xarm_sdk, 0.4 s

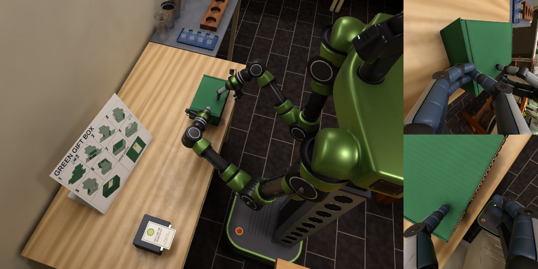R 429 -296 951, 21 0 -98, -82 -55 -18, 79, tips 0 -49 146, 12 47 147, -12 47 147. L 499 -160 953, 10 -71 -70, -26 -70 67, 0, tips 0 5 144, 12 -2 146, -12 -4 146. Base. Camera 285 629 2089, 15 -50 -85, -95 -32 3
right.set_servo_cartesian([429.2, -295.8, 951.0, -169.5, -6.5, -57.4])
right.set_gripper_position(534)
right.move_thumb(0.0, -48.9, 145.6)
right.move_index(11.5, 47.4, 146.8)
right.move_middle(-11.5, 47.4, 146.5)
left.set_servo_cartesian([499.4, -159.5, 953.3, 136.3, -14.8, -6.9])
left.set_gripper_position(0)
left.move_thumb(0.0, 4.6, 144.1)
left.move_index(11.5, -1.8, 145.7)
left.move_middle(-11.5, -4.5, 145.7)
base.move(0.0, 0.0, 0.0)

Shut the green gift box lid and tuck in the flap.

right.set_servo_cartesian([428.8, -296.6, 946.3, -170.0, -6.3, -57.5])
right.set_gripper_position(514)
right.move_thumb(0.0, -45.2, 145.6)
right.move_index(11.5, 45.6, 146.8)
right.move_middle(-11.5, 45.6, 146.5)
left.set_servo_cartesian([497.8, -159.5, 950.1, 136.9, -14.4, -7.2])
left.move_thumb(0.0, 0.2, 143.3)
left.move_index(11.5, 1.1, 144.6)
left.move_middle(-11.5, -3.0, 144.7)
